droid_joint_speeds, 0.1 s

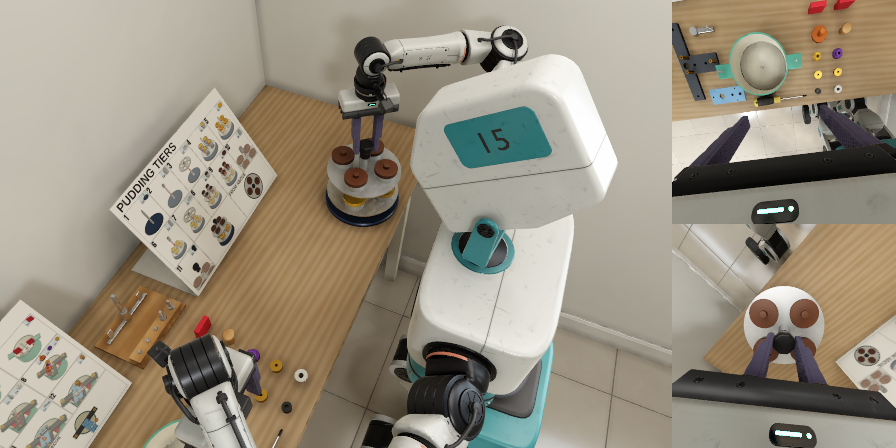R joints 139 66 -124 110 -69 95 94, 392 -344 198, 0 0 -100, 82 58 0, 36. L joints 130 75 -98 110 112 -115 40, 346 379 261, 0 0 -100, 0 -100 0, 128. Torso joints 300. Base. Camera 110 541 1123, 22 -55 -80, -92 -38 1

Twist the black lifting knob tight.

[0.03, 0.00, -0.03, 0.00, 0.01, -0.01, 1.99, 0.79, 0.00, 0.00, 0.00, 0.00, 0.00, 0.00, 0.00, 0.00, 0.000, 0.000, 0.000, 0.00]
